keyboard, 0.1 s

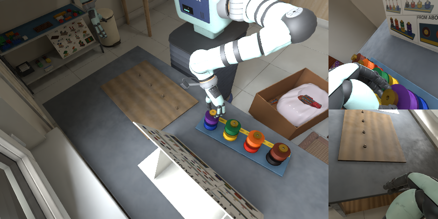R -363 599 1020, 30 89 33, 2 34 -94, 81, tips 13 -10 103, 18 89 104, 3 90 105. L 145 652 470, 0 100 0, -64 0 77, 19, tips 12 -23 104, 20 -56 106, 5 -54 105. Base. Camera 1500, -6 80 60, 100 7 0

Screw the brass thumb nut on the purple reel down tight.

L> e11 x15
